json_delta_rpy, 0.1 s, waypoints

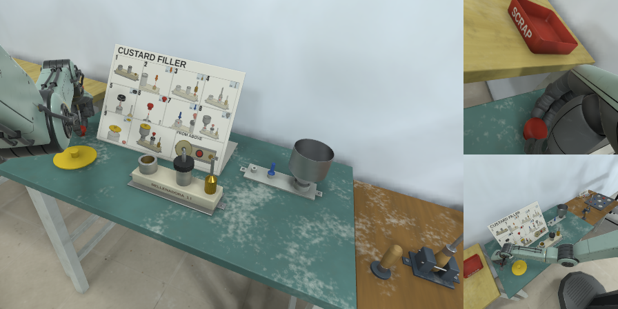R 624 515 32, 0 0 -100, 79 61 0, 28, tips 20 30 148, 31 78 150, 8 77 149, -13 49 73. Camera 56 -210 545, 78 23 -58, 36 -93 11

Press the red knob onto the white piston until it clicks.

{"arm": {"position": {"x": 0.1, "y": -0.1, "z": 0.8}, "rotation": {"roll": 0.0, "pitch": 0.0, "yaw": 0.5}, "grip": 0.12, "thumb": {"thumb_x": 0.8, "thumb_y": 9.8, "thumb_z": -2.2}, "index": {"index_x": -0.8, "index_y": -4.6, "index_z": -1.0}, "middle": {"middle_x": -0.6, "middle_y": -5.3, "middle_z": -1.8}, "ring": {"ring_x": 0.0, "ring_y": 0.9, "ring_z": -2.1}}}
